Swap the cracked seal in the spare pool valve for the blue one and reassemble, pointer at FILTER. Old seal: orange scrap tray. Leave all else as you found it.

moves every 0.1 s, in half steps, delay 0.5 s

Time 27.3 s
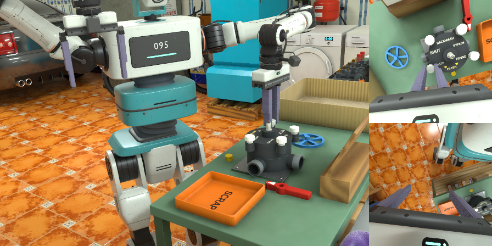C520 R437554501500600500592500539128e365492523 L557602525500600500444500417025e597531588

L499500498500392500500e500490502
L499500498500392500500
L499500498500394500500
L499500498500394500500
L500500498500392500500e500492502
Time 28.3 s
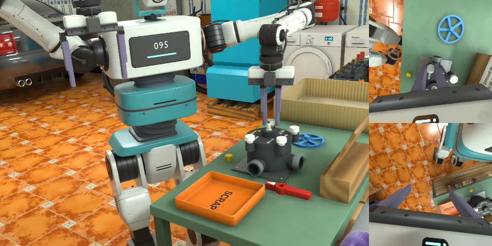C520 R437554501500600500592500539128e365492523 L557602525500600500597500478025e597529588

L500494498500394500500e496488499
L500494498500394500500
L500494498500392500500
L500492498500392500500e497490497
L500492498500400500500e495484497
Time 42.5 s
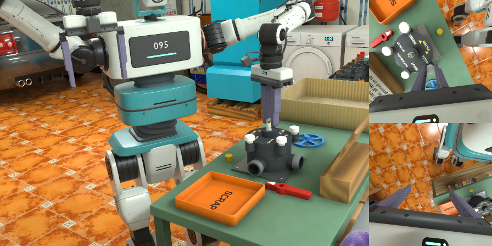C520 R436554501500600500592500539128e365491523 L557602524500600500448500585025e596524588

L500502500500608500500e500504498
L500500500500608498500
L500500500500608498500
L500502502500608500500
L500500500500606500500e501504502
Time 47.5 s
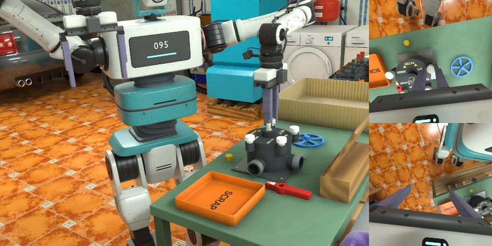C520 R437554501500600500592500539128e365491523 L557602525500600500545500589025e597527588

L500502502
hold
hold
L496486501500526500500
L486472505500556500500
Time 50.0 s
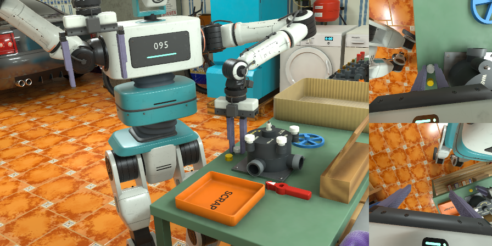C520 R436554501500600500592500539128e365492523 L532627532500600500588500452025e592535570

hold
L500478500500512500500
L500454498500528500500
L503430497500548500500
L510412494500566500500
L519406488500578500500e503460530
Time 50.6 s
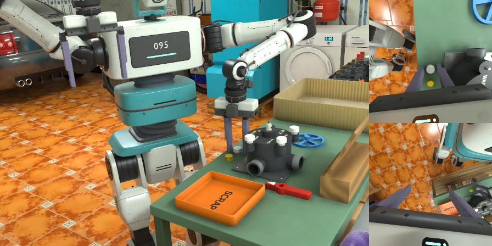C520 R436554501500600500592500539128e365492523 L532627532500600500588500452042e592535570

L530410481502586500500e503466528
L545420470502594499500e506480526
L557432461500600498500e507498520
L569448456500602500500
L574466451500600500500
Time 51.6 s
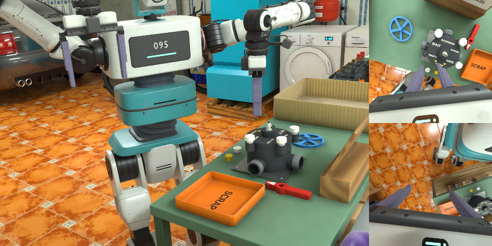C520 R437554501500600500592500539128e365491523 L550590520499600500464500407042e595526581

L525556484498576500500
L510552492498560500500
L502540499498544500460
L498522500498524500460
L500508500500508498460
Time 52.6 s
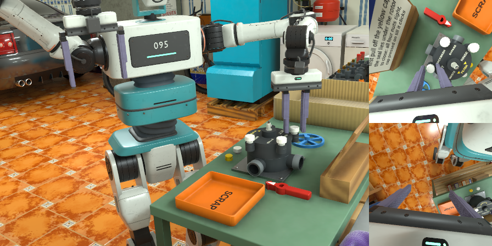C520 R436554501500600500592500539128e365491523 L570603507500600500400500504026e595536578

L500500500500454500500
L500500500500406500500
L500500500500390500500e500492502
L500500500500392500500
L500500500500392500500
L500500500500390500500e499494498
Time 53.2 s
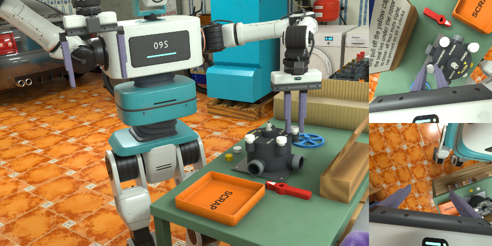C520 R436554501500600500592500539128e365491523 L570603507500600500400500500025e595536578

L500500500500390500500
L500500500500392500500
L500500500500392500500e500492502
L500500500500390500500
L500500498500390500500
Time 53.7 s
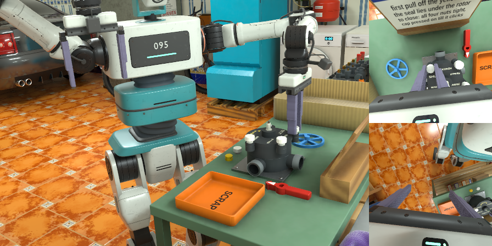C520 R437554501500600500592500539128e365492523 L570603507500600500449500414025e595535578

L500500498500392500500
L500500498500392500500e500492502
L500500498500390500500
L500500498500390500500
L500500498500392500500e500494502
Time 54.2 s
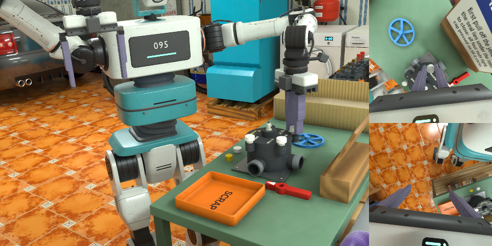C520 R436554501500600500592500539128e365491523 L570603507500600500558500418025e595534578

L500500498500392500500
L500500498500390500500
L500500498500390500500e500492502
L500500498498392500500
L500500498498392500500
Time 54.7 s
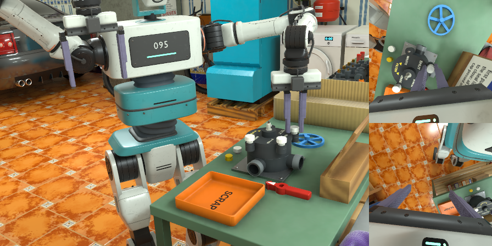C520 R436554501500600500592500539128e365491523 L570603507500600500600500509025e595532578

L500500498500390500500e500494502
L500500498500390500500
L502500499498392500500
L502500499498392500500e499490504
L502500499500398500510
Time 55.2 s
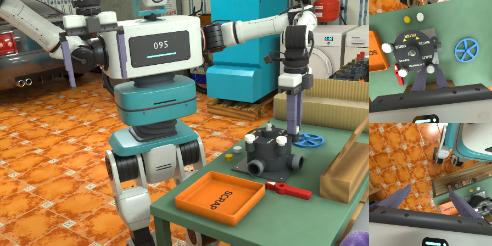C520 R436554501500600500592500539128e365491523 L570603507500600500543500591025e595531578

L502500499500436500500
hold
hold
hold
L498500501
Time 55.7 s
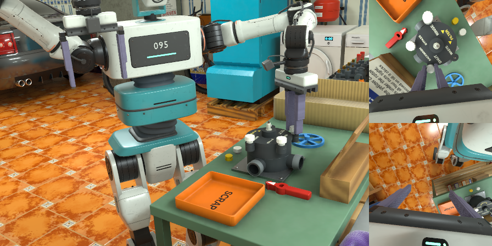C520 R436554501500600500592500539128e365492523 L570603507500600500445499583025e594529578

hold
hold
hold
L500500500500546500500
L500500500500590500500e501502502
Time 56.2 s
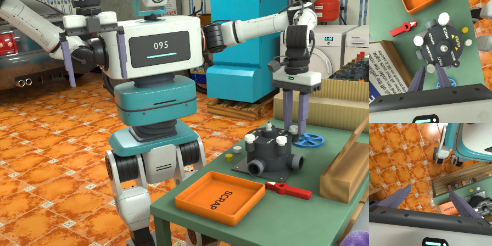C520 R437554501500600500592500539128e365492523 L570602507500600500437500578035e594529578

L500500500500606500500
L500500500500608500500
L502500500500606500500e501504502
L502500500500606500500
L500500500500608500500
L500502500500608500500e501502502
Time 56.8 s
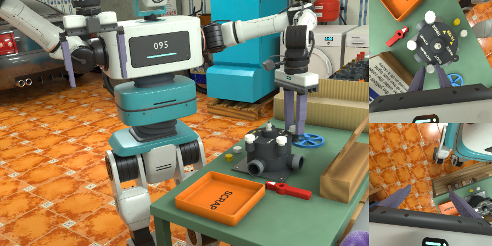C520 R437554501500600500592500539128e365491523 L570602507500600500477500597035e594530578

L500500500500608500500
L498498500500608500500
L500500500500606500500
L500502500500606500500e500500500
L500500500498608500500
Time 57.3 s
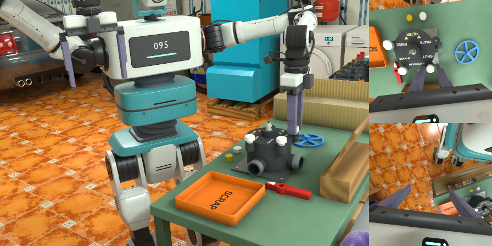C520 R436554501500600500592500539128e365491523 L570603507500600500571500570035e595531578

L500498500498608500500
L500500500500606498500
L500500500500606498500e500500500
L500502500500608500500
L500500500500608500500
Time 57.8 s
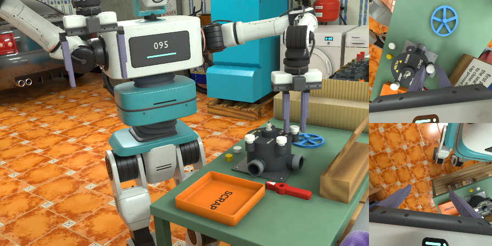C520 R437554501500600500592500539128e365491523 L570603507499600500597501475035e595533578

L502500500500606500500
L500500500500606500500e500500500
L500500500500608500500
L500500500500608500500
L500500500500606500500e500502500
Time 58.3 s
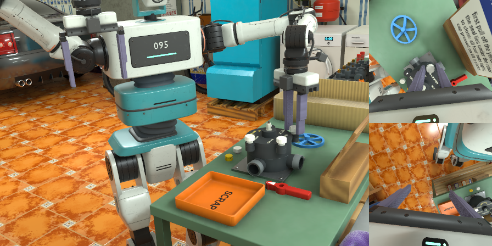C520 R436554501500600500592500539128e365491523 L570603507500600500528500404035e595534578

L500500500498608500500
L500500500498608500500
L500500500500600500465e500500500
L500500498500564500500
L500500500500526500500
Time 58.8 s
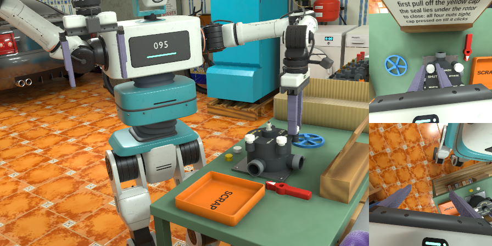C520 R436554501500600500592500539128e365491523 L570603507500600500440500420035e595535578

L500500500500504500500
L500500500500488500500
L500500500500448500500
L500500500500410500500
L500500500500394500500e499494498
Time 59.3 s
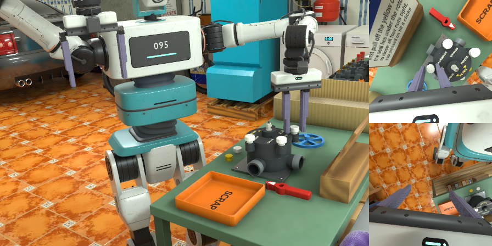C520 R436554501500600500592500539128e365492523 L570603507500600500400500498026e595536578

L500500500500392500500
L500500500500392500500
L500500500500392500500e500492502
L500500500500390500500
L500500500500390502500
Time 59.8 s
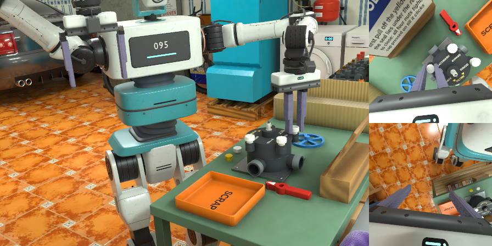C520 R437554501500600500592500539128e365492523 L570603507500600500407500462025e595536578

L500500500500392502500
L500500500500392500500e500492502
L500500500500390500500
L500500498500390500500
L500500498500390500500e500492502
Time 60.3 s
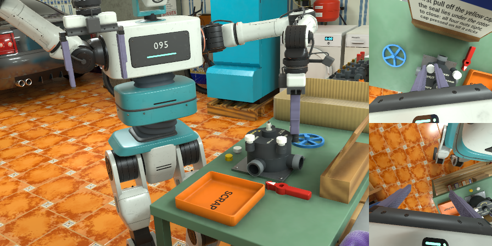C520 R436554501500600500592500539128e365492523 L570602507500600500486500401025e595534578

L500500498500390500500
L500500498500392500500
L500500498500392500500
L500500498500390500500e500492502
L500500498500390500500
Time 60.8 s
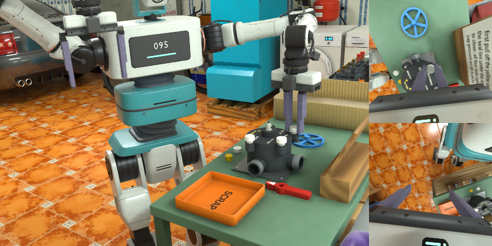C520 R436554501500600500592500539128e365492523 L570602507500600500579500438025e595533578

L500500498500392500500
L502500499498392500500e500494502
L502500499498390500500
L502500499500390500500
L502500499498392500500e500494502
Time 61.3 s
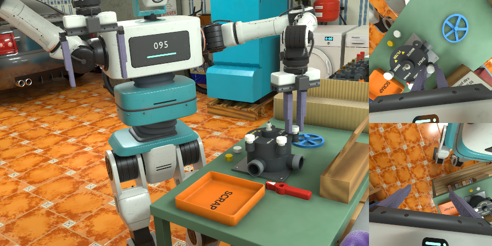C520 R436554501500600500592500539128e365491523 L570602507500600500588500547025e595531578

L502500499498392500500
L502500499500390500500e498492500
L502500499500398500510
L502500500500438500500
L502500500500478500500
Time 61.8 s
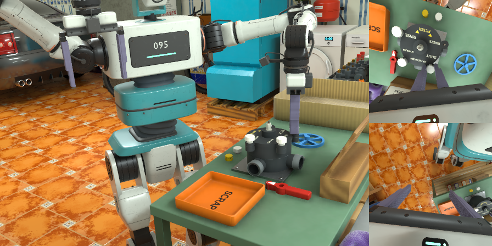C520 R436554501500600500592500539128e365491523 L570602507500600500515500599025e595531578

hold
hold
hold
hold
hold
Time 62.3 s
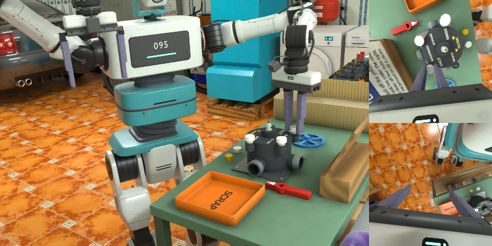C520 R436554501500600500592500539128e365491523 L570602507500600500431500573025e594529578

L500500500500544500500
L500500500500586500500e500500500
L500500500500600500500
L498500500498600500500
L500500500500600500500
L502500500500600500500e500500500
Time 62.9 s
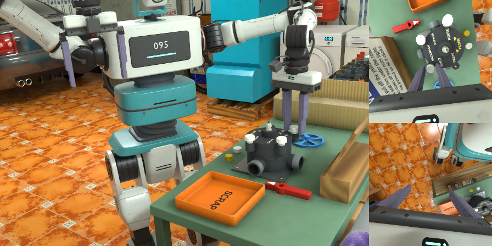C520 R436554501500600500592500539128e365491523 L570602507500600500441500581035e595530578

L500500500500600500500
L500500500500602498500
L500500500500602498500
L500500500500600500500e500500500
L500500500500600500500
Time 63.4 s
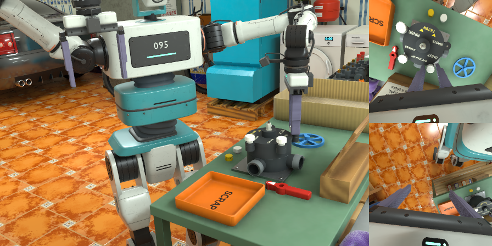C520 R437554501500600500592500539128e365491523 L570602507499600500533500595035e595531578

L500500500500600500500
L500500500500600500500
L500500500500600500500e500502500
L500500500500600500500
L500500500500600500500
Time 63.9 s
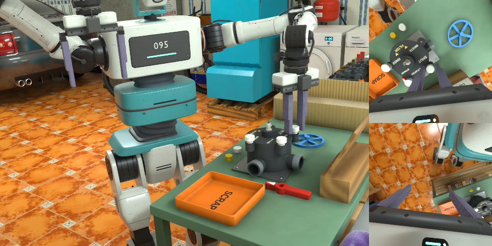C520 R436554501500600500592500539128e365491523 L570602507500600500596500527035e595532578

L500500500500600500500e501502502
L500502500500600500500
L500500500498602500500
L500500500498602500500e500502500
L500500500500600498500
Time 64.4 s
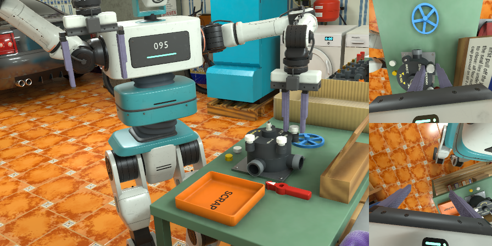C520 R436554501500600500592500539128e365492523 L570602507500600500577500436035e595534578

L500500500500600498500
L500500500500600500500
L500500500500600500500e501502502
L502500500500600500500
L500500500500594500465
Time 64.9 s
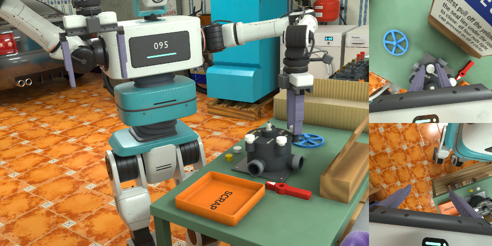C520 R437554501500600500592500539128e365492523 L570602507500600500491500400035e595534578

L500500500500562500500e500500500
L500500500500526500500
L500500500500504500500
L500500500500486500500
L500500500500448500500
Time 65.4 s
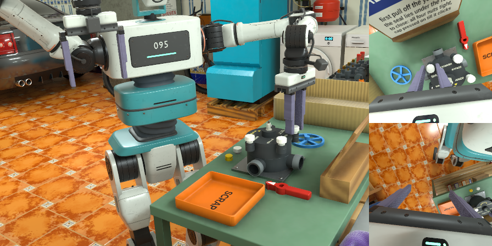C520 R436554501500600500592500539128e365491523 L570602507500600500414500449035e595536578

L500500500500410500500e500494502
L500500500500394500500
L500500500500392500500
L500500500500392500500e499494498
L500500500500390500500
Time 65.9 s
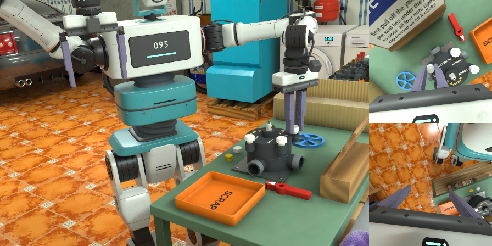C520 R437554501500600500592500539128e365491523 L570602507500600500418500443025e595536578

L500500500500390500500
L500500500500392500500e500492502
L500500500500392500500
L500500500500390500500
L500500498500390500500
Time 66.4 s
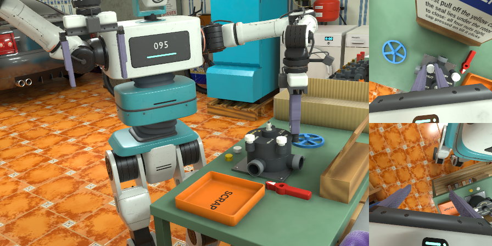C520 R437554501500600500592500539128e365491523 L570602507500600500506500400025e595534578

L500500498500392500500e500492502
L500500498500392500500
L500500498500390500500
L500500498500390500500e500494502
L500500498500390500500
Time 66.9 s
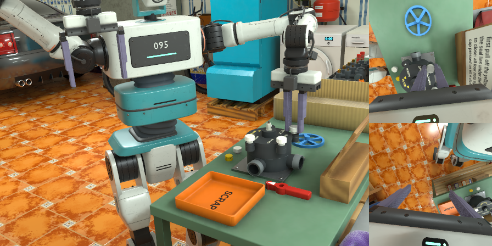C520 R436554501500600500592500539128e365491523 L570602507500600500590500455025e595533578

L500500498500392500500
L500500498500392500500e500492502
L500500498500390500500
L500500498500390500500
L500500498500392500500e498492500
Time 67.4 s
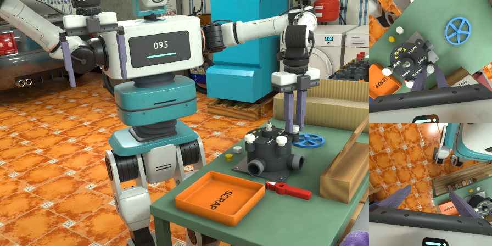C520 R436554501500600500592500539128e365492523 L570602507500600500583500555025e595532578

L500500500500392500500
L500500500500390500500
L500500500500398500510e500494502
L500500500500438500500
L500500500500478500500
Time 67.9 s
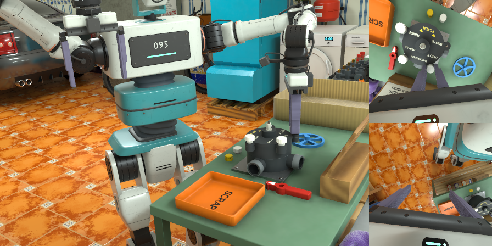C520 R436554501500600500592500539128e365491523 L570602507500600500495500600025e595530578

hold
hold
hold
hold
hold
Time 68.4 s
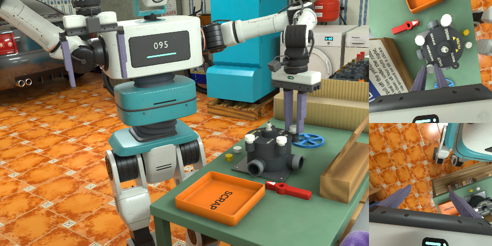C520 R436554501500600500592500539128e365491523 L570602507500600500432500573025e594529578

L500500500500544500500
L500500500500586500500e500502500
L502500500500600500500
L500500498500600500500
L500500500500600500500
L500500500500602500500e500500500
L500500500500602500500
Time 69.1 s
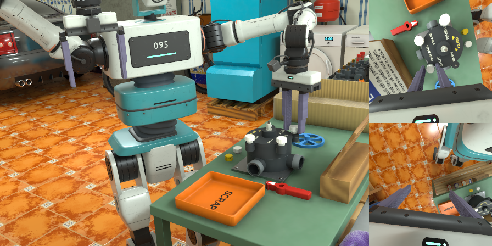C520 R436554501500600500592500539128e365492523 L570602507500600500450500586035e594529578

L500500500500600500500
L500500500500600500500
L500500500500600500500e500500500
L500500500500600500500
L500500500498600500500
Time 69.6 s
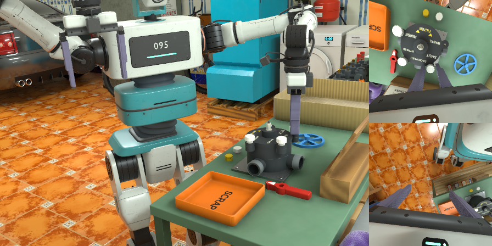C520 R437554501500600500592500539128e365492523 L570602507500600500542500591035e595531578

L500500500500600500500
L500500500500600498500e500498500
L500500500499600498500
L500500500500602500500
L502500500500600500500
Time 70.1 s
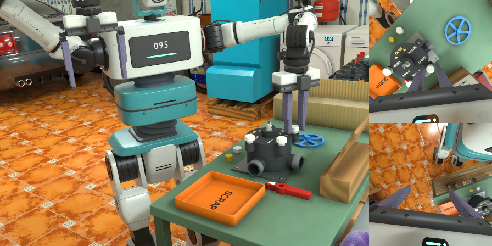C520 R436554501500600500592500539128e365492523 L570602507499600500599501517035e595533578

L500500500500600500500e500502500
L500500500500600500500
L500500500500600500500
L500500500500600500500e500500500
L500500500500602500500
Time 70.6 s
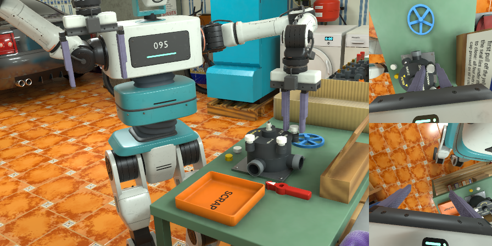C520 R436554501500600500592500539128e365491523 L570602507500600500570500429035e595534578

L500500500498602500500
L500500500498600500500
L500500500500600500500e500500500
L500500500500594500465
L500500498500560500500
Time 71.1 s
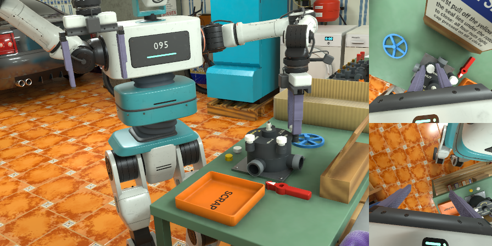C520 R437554501500600500592500539128e365492523 L570602507500600500491500400035e595534578

L500502500500524500500
L500500500500504500500
L500500500500488500500
L500500500500450500500
L500500500500410500500e500490502
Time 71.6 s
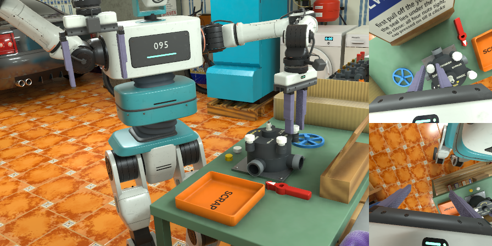C520 R436554501500600500592500539128e365492523 L570602507500600500411500454035e595536578

L500500500500394500500
L500500500500392500500
L500500500500392500500
L500500500500390500500e499496498
L500500500500390500500
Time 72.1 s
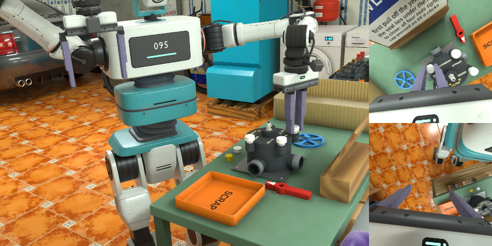C520 R437554501500600500592500539128e365491523 L570602507500600500423500436025e595535578

L500500500500392500500e500492502
L500500500500392500500
L500500498500390500500
L500500498500390500500e499494498
L500500498500390500500
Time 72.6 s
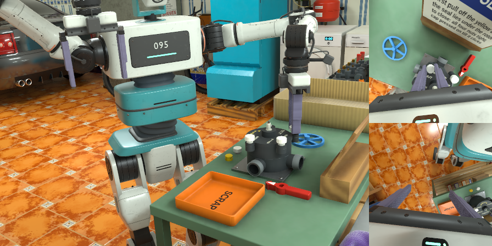C520 R436554501500600500592500539128e365491523 L570602507500600500516500401025e595534578

L500500498500392500500
L500500498500392500500e498492500
L500500498500390502500
L500500498500390502500
L500500498500390500500e500492502
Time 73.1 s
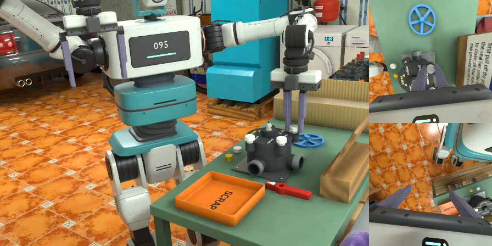C520 R436554501500600500592500539128e365491523 L570602507500600500589500455025e595533578

L500500498500390500500
L502500499500392502500
L502500499498392500500e500494502
L502500499500390500500
L502500499500390500500
